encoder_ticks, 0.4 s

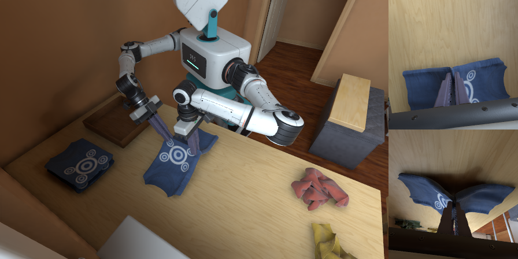R joints 90 0 -87 72 -61 66 -51, 393 206 87, -30 57 -77, -88 -47 0, 7. L joints 104 70 -91 126 -79 105 -5, 334 319 84, -7 12 -99, 88 47 0, 8. Torso joints 203. Base. Camera 593 734 690, -37 -60 -71, -85 53 0
3074,2047,1059,2869,1359,2796,1463,7,3235,2844,1014,3480,1148,3244,1990,8,203,0,0,2048

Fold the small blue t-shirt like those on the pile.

3128,2041,1100,2849,1389,2847,1484,8,3291,2814,1069,3433,1226,3325,1993,8,204,0,0,2048
